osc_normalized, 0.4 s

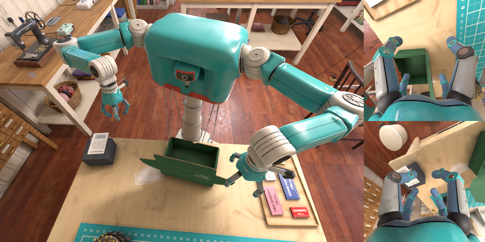R 405 -186 1123, 17 0 -99, 69 71 12, 43, tips 0 -28 123, 28 0 123, 0 28 123, -28 0 123. L 439 364 1139, -1 -1 -100, 62 78 -1, 108, tips 0 61 124, 61 0 124, 0 -60 124, -60 0 124. Base. Camera 675 274 1683, -51 -28 -81, -45 90 -2

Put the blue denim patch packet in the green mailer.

[0.000, 0.001, -0.002, 0.000, 0.000, 0.000, 0.32, 0.000, 0.000, 0.000, 0.000, 0.000, 0.000, 0.000, 0.000, 0.000, 0.000, 0.000, 0.000, -0.282, 0.511, 0.023, -0.001, -0.011, 0.157, -1.00, 0.000, 0.013, -0.004, 0.000, 0.000, 0.000, 0.000, -0.008, -0.004, -0.008, 0.000, -0.004, 0.005, 0.000, 0.002]
